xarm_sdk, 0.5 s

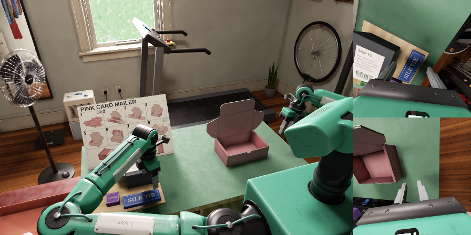R 547 -300 125, -1 26 -97, 2 -97 -26, 28. L 468 369 106, 1 -1 -100, -96 -27 -1, 84. Base. Camera -248 456 844, 81 -23 -54, -28 -96 -2
right.set_servo_cartesian([546.6, -299.6, 125.0, -164.9, -0.1, 1.4])
right.set_gripper_position(217)
left.set_servo_cartesian([468.3, 369.3, 106.0, -179.5, -0.6, -74.1])
left.set_gripper_position(649)
base.move(0.0, 0.0, 0.0)

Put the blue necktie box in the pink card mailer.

right.set_servo_cartesian([546.7, -299.4, 124.6, -164.9, -0.1, 1.4])
left.set_servo_cartesian([453.1, 431.7, 100.9, -179.5, -0.2, -89.5])
left.set_gripper_position(711)
base.move(0.1, 0.1, 0.0)
